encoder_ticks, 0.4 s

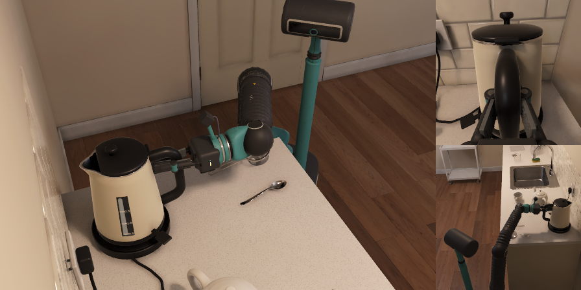R joints -21 10 71 -84 68 -101, 675 2 1088, 68 -73 -4, -73 -68 0, 5. Torso joints 136. Camera 1349 449 1824, -69 -31 -65, -40 91 -1
1814,2165,2851,1097,2823,899,5,136

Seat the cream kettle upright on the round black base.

1816,2157,2900,1062,2817,949,0,137
